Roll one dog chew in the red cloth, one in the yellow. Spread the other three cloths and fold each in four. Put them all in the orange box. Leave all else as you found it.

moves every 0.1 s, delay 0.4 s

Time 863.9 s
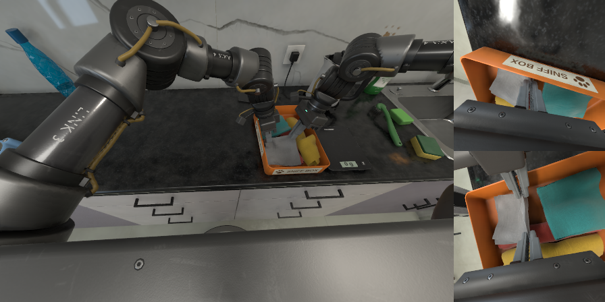C556 R567615347471595485493513599004e627526314 L546619345530595488497514599005e473529322 E497556

hold
hold
hold
hold
R500499500500500499510 L499500500501500500510
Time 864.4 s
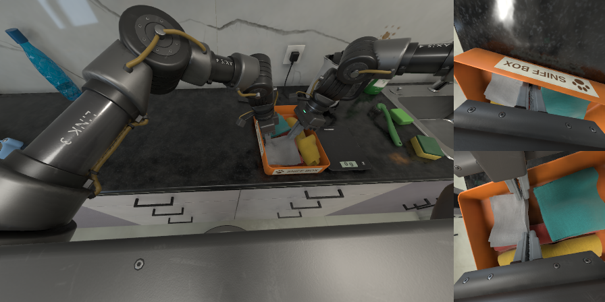C556 R567617347471595487493512599004e627527314 L546621346530595489497513599005e473531322 E497556

R500499501500499499513 L499500500501500500512
R501498501 L499500501
R500498501500499500508 L500499501500500501515
L500499501
R500499501500500500503 L500499501500500501504
R500498503 L499500503
R499497505500500500503 L500499505501500500500
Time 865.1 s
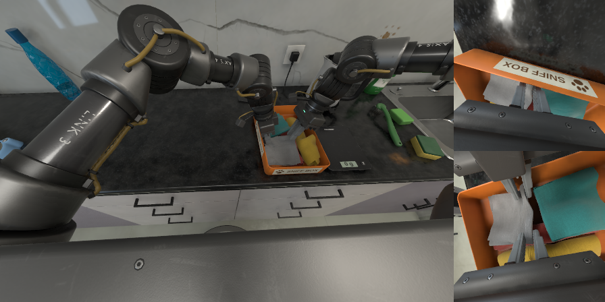C556 R567616348472595487493512599023e627526315 L546621347530595490497512599023e473531322 E497556

R499497507 L500499507
R500497508501500500500 L499498508501500500504
R500496507 L499497507
R500495506501500500504 L499496506501499500500
